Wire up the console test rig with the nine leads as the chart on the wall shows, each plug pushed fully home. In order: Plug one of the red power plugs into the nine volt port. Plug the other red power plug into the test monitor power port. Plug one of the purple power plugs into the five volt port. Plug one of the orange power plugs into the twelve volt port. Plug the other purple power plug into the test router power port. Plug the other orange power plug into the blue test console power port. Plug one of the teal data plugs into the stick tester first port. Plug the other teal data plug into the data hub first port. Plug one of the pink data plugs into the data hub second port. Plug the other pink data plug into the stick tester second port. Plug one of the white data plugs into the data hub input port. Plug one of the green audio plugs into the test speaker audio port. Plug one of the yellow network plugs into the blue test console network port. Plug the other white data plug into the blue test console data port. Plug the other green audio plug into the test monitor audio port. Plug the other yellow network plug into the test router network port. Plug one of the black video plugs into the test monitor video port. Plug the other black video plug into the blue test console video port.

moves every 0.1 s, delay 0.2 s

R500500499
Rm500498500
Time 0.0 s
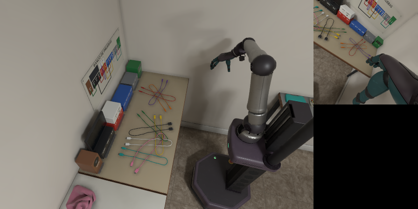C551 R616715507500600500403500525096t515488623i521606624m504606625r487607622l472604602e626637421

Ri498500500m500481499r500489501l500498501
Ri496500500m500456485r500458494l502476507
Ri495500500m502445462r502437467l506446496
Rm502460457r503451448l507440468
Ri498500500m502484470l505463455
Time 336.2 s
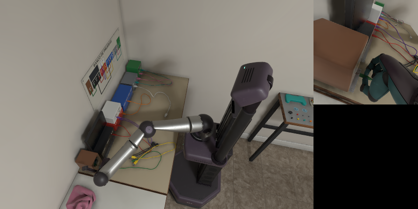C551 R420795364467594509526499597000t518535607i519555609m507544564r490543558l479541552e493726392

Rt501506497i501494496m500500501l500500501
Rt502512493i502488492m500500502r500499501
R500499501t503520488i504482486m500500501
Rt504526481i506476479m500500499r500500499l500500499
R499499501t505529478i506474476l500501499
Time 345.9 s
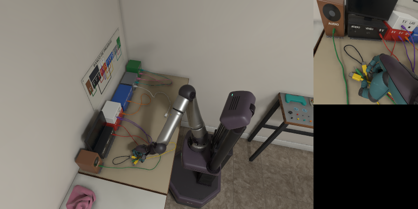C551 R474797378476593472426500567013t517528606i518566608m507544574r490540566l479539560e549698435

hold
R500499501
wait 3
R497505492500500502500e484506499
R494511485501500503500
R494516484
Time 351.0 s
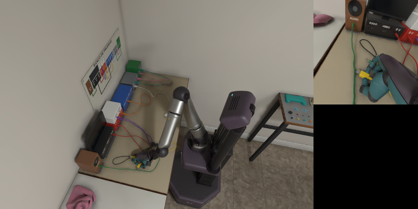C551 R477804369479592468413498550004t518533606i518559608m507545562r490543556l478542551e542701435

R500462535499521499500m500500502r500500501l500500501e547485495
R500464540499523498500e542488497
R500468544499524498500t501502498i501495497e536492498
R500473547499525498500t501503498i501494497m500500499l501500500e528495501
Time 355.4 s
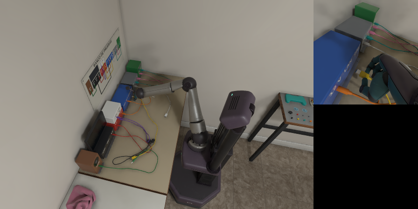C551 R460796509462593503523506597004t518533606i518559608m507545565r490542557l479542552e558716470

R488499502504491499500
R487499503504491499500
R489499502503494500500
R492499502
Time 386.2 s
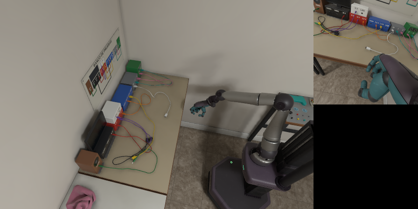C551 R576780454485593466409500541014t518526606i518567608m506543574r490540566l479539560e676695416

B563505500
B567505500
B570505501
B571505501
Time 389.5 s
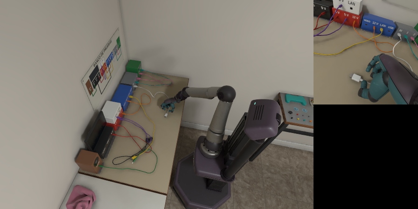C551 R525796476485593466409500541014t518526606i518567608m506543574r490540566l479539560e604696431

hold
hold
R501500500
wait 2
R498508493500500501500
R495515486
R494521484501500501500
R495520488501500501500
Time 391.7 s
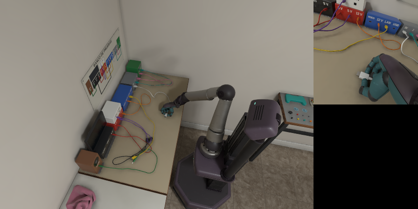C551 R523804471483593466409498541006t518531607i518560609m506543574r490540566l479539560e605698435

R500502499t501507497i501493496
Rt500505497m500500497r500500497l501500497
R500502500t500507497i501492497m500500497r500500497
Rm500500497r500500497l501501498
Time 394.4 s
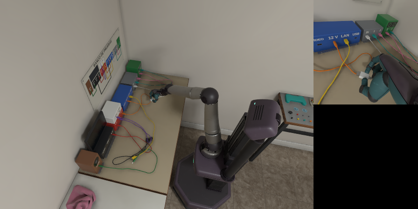C551 R494788499467592481458503591005t518532606i519560609m507545563r490543556l478541551e578697428

R465502533500525500500
R465505532499525500500
R465509531499525500500t500508496i501490495
R465514528499525500500
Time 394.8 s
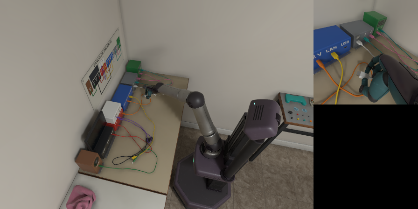C551 R482789510464593490484504599005t518532606i519560609m507545563r490543556l478541551e559704425

R465518524500524500500
R465517518500519500500
R468513513500513500500
R478506508
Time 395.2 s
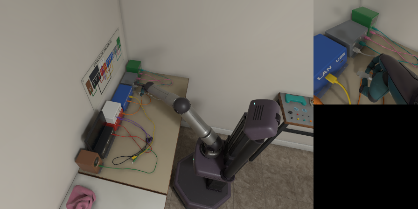C551 R471793520462593499512506599005t518532606i518560609m507545563r490543556l478541551e541717425

hold
R497500501
hold
hold
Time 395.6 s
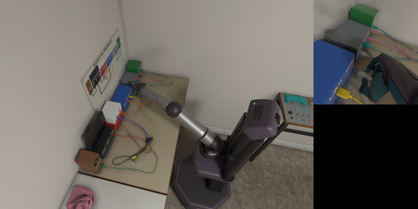C551 R462796523463593503523506597005t518532606i518560609m507545563r490543556l478541551e532727427

hold
R497499500502500500500
R492498501504499499500
R488497502505499499500
R487497502505499499500
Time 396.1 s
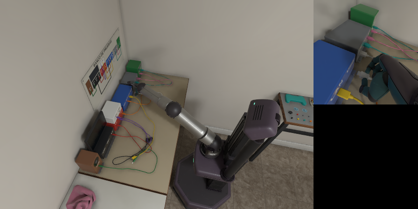C551 R462796523463593503523506597005t518532606i518560609m507545563r490543556l478541551e532727427

R489498502
R492499502
R494499501
R497499501500501500500
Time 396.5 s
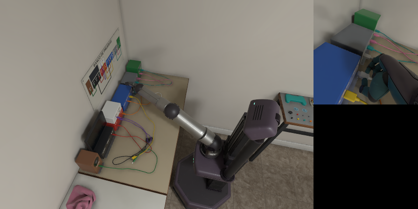C551 R458796524464593508522501598005t518532606i518560609m507545563r490543556l478541551e529730426

R498499500
hold
R499499499
hold
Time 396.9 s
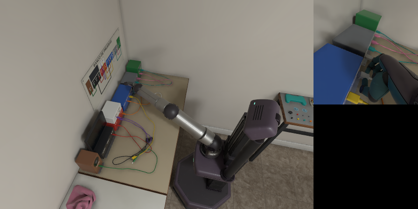C551 R456796525464593508523500597005t517533606i518560609m507545563r490543556l478541551e529732427

hold
hold
hold
Rt503515492i504483490m500499501r500500501l500500501
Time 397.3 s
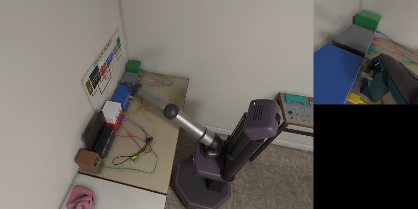C551 R456795525464593508523500597005t517533606i518560609m507545563r490543556l478541551e529732427

R499499499499500501500t504525484i506475481m500499502
R498499499498500501500t505530479i507471476m500500501
R497499499498501501500t505530478m500500499
R496499499i508471475r500500499l500500499
R495499499499502500500i507470475m500500499
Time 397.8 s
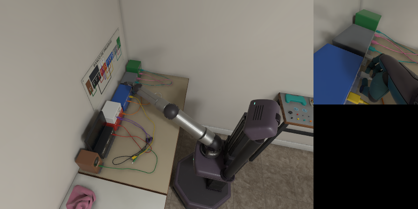C551 R456795525464593508523501597004t517533607i518560609m507544564r490543557l478541552e529732427

R494498499500502500500
R493498499500503501500
R492498499500503501500
R492499498
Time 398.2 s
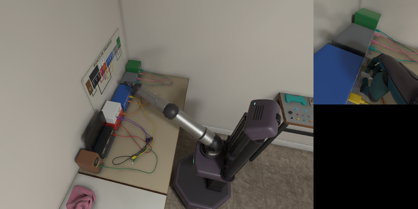C551 R456796525464593507525502597004t516534606i518561609m507545563r490543556l478541551e528733428

R491498498500502500500
R492498498500502500500
R491498498500502500500
R491498498500502501500t509527480i508468473
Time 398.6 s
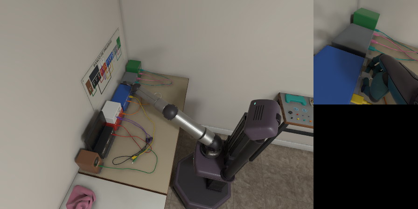C551 R455795525464593508529502596003t515535606i518562609m507545563r490543556l478541551e527735428

R491499498
hold
hold
hold
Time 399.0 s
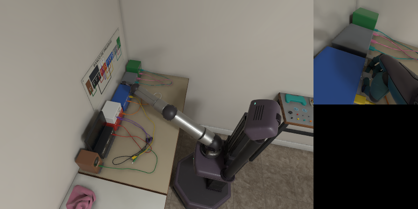C551 R454795525464593510531502595003t514536605i518562609m507545563r490543556l478541551e526737428

hold
R499499499496494501500
R501499500494490502500t506521487i506473482
R502499500494490502500t502508496i502489495
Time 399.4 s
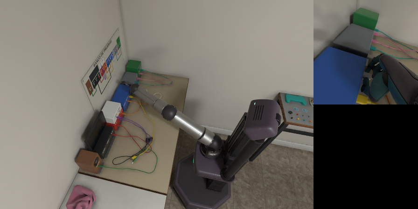C551 R453795525464593510532502595003t515535605i518562609m507545563r490543556l478541551e526737429

Rt500499500i500501500
Rt499497500i499504500
Rt499495500i499506500
hold
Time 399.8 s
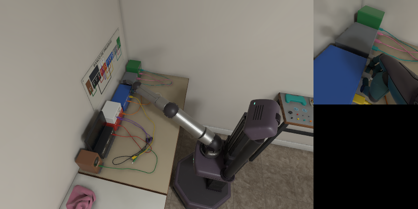C551 R453795525462593502524507597004t516534606i518562609m507545563r490543556l478541551e529734432

hold
hold
R502498499
R508490497
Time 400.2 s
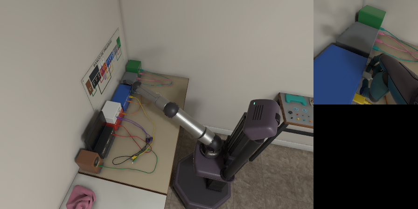C551 R453795524462593501522508597011t515530606i517568609m507545563r490543556l478541551e529734432

R517481495
R529473492t500499500m500500502r500499501l500499501
R540470490t502500500i500498498m500499511r500498510l501498509
R548471488t502504499i501494497m500499510r500498509l501498507
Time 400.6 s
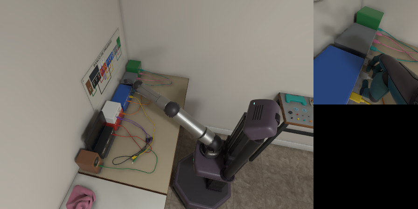C551 R456792524462592501522508597012t515529606i517568609m507545563r490542556l478541551e530732431

R552473488t502500500i500498499m500500508r500499507l501499506
R554475487t501507497i501493497m500500501r500500501l500500501
R554476487t502514494i502487494m500500497r500500497l500501498
R550478488t500498501i500501501m500500501r500500501l500500501
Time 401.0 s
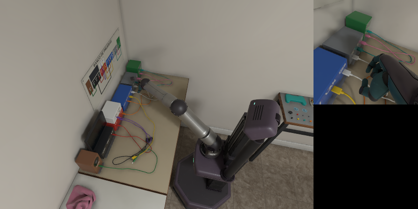C551 R471783520462592501522508597008t517531606i518564607m507544574r490540565l479539559e539718424

R543481489
R529488492r500500502l500500501
hold
hold
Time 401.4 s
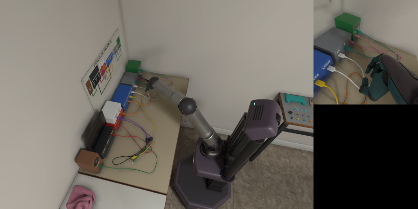C551 R486776517462592501522508597007t518532605i518563607m507543574r490540566l479539560e549707418

Rl501500500
hold
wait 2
B501499500
B505493500
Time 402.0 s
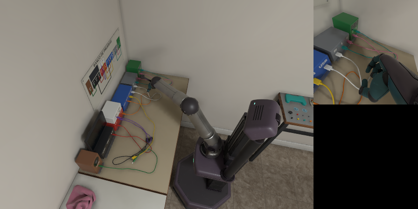C551 R488776516462593501522508597009t517530606i518564607m507544575r490540566l479539559e552705416

B514482500
B524469500
B532460499
B536455499
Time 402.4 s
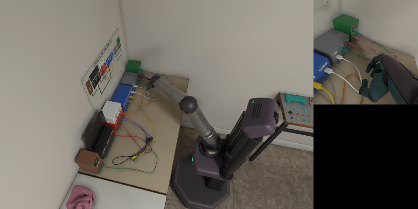C551 R486775521462592501522508597009t517530606i518564607m507544575r490540566l479539559e550705420

B535456499
B530462500
B522472500
B512485500
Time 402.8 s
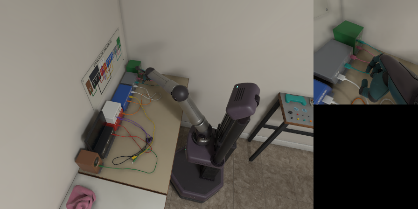C551 R476776543462593501523509597009t517530606i518564607m507544575r490540566l479539559e541705440

hold
hold
hold
hold
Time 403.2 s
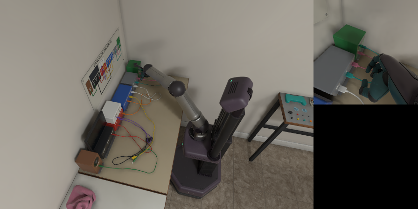C551 R473776549462593501522509597009t517530606i518564607m507544575r490540566l479539559e537704449

hold
hold
hold
R501500485
R500502468
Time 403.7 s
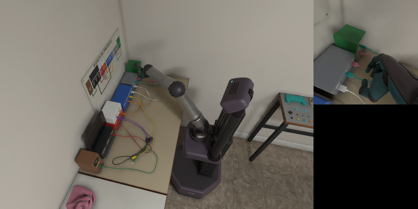C551 R473776549462593501523508597009t517530606i518564607m507544575r490540566l479539559e537705449

R500503449
R500504437
R500504431
R500505428
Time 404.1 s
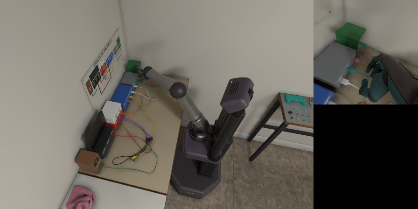C551 R473776543462592501522508597009t517530606i518564607m507544575r490540566l479539559e539702443

R499505427
R499505427
R499505427
R500506428
